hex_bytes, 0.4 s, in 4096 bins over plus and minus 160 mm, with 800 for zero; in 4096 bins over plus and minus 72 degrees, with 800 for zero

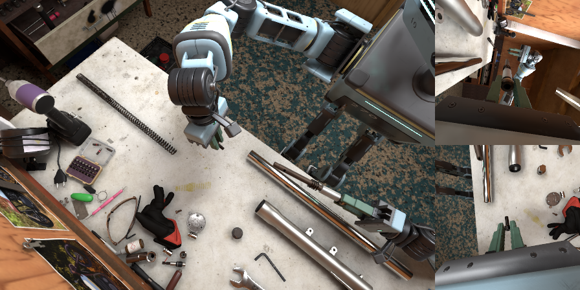R 27 600 234, 26 95 -15, -47 -1 -88, 13. L 350 633 93, -88 -5 47, 4 -100 -3, 25. Camera 779, 5 94 35, 100 -5 0

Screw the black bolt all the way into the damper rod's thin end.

8057FE7FF8027F97FDFED90B802C348007FF800FFF
